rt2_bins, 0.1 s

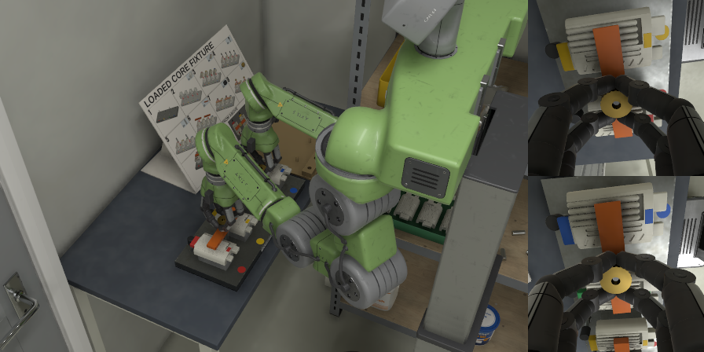R 457 -180 109, 0 1 -100, -100 5 0, 0, tips 19 -6 145, 18 7 145, -18 7 145, -18 -7 145. L 458 20 109, 0 0 -100, -99 15 0, 0, tips 19 6 145, 18 -7 146, -18 -7 145, -18 8 146. Base. Camera -150 957 1355, 33 -63 -70, -89 -45 -2

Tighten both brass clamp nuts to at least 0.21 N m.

0 128 128 128 128 129 88 255 128 128 128 128 128 128 128 128 128 128 128 128 128 128 128 128 128 89 255 128 128 128 128 128 128 128 128 128 128 128 128 128 128 128
